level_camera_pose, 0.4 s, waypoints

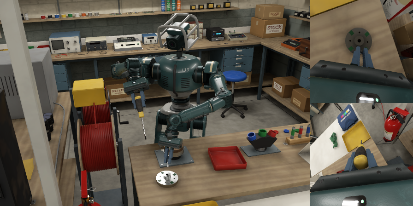R -88 561 1206, 16 74 -66, -96 27 7, 29. L 35 870 1203, -18 89 -42, -92 0 40, 10. Base. Camera 962, -1 42 91, 100 3 0
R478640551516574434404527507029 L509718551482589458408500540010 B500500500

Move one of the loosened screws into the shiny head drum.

R478640551516574434404527507000 L509719551483589458408501539000
